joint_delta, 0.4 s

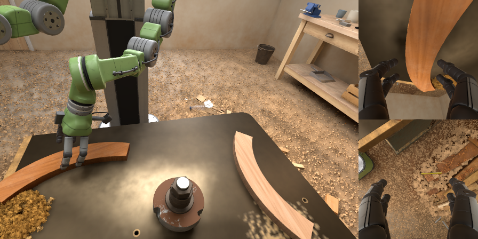R joints 44 38 43 36 139 139 123, 547 -576 156, 23 6 -97, 80 -58 16, 126, tips 18 -74 147, 18 74 147, -18 74 147, -18 -74 147. L joints -32 35 21 52 161 109 14, 579 -197 43, 10 -39 -92, 97 25 0, 82, tips 18 47 147, 18 -50 147, -18 -50 147, -18 50 147. Torso joints 597. Camera 993 -29 503, -71 27 -65, 27 96 10

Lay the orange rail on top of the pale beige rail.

R500499501500500501500500 L491535466454493467514478t500493500i500516500m500516500r500484500
